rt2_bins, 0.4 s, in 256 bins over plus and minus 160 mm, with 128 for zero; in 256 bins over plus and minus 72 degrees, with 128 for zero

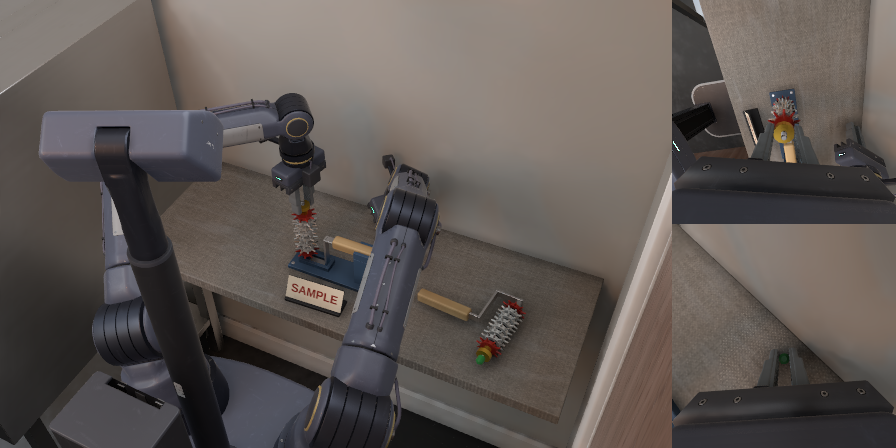R 701 27 18, 33 38 -87, 76 -65 0, 14. L 511 133 181, 0 0 -100, 97 -24 0, 27. Base. Camera -430 -478 1192, 63 36 -69, 46 -89 -4

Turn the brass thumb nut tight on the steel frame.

0 128 128 128 128 128 128 255 127 128 128 128 128 37 255 128 128 128
